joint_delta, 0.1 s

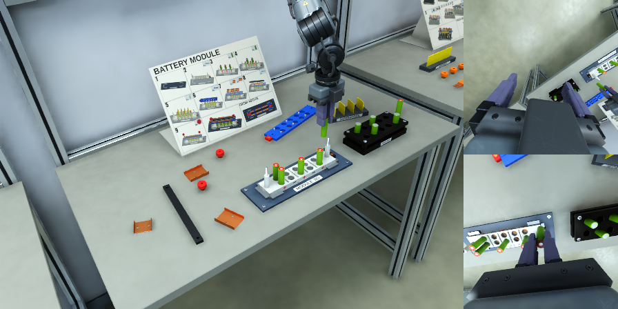R joints 15 79 -70 113 -41 -28 57, 214 -405 134, 0 1 -100, -78 62 1, 17. L joints 115 -8 -125 114 -46 8 -152, 318 -39 348, 0 0 -100, 0 -100 0, 94. Torso joints 710. Base. Camera 1215 -317 747, -75 -30 -59, -31 95 -8

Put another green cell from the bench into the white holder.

R543482530438438548488483
